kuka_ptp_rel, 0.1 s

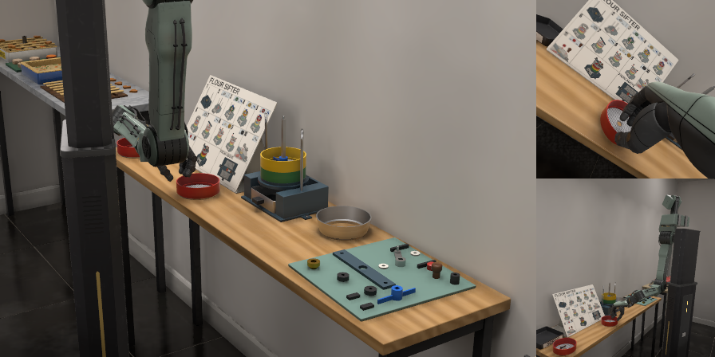R joints -106 3 89 -50 -87 85, 120 466 74, 21 9 -97, 90 37 23, 25, tips 19 34 149, 27 78 150, 5 78 150, -16 79 145. Torso joints 766. Base. Camera -81 -2009 966, 18 92 -35, 98 -19 0

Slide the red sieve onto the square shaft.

PTP_REL {A1 -0.07, A2 0.19, A3 -1.62, A4 -0.10, A5 0.86, A6 1.14}
